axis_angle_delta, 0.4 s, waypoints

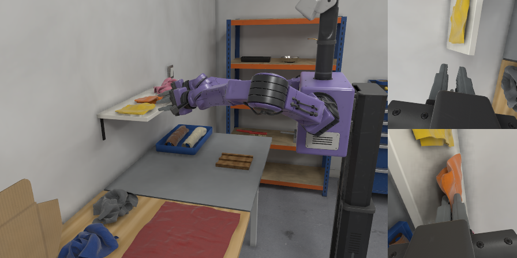R 748 -105 377, 95 5 -32, 32 1 95, 6. L 634 171 412, 92 -30 -26, -25 8 -97, 18. Base. Camera 148 1323 732, 28 -90 -32, -96 -29 -3

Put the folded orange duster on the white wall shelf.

right position: -0.4 -0.1 -0.6; rotation: -0.33 -0.94 0.08 0.5; gripper: 0.4
left position: 0.0 0.0 0.0
base: 0.0 0.0 0.0
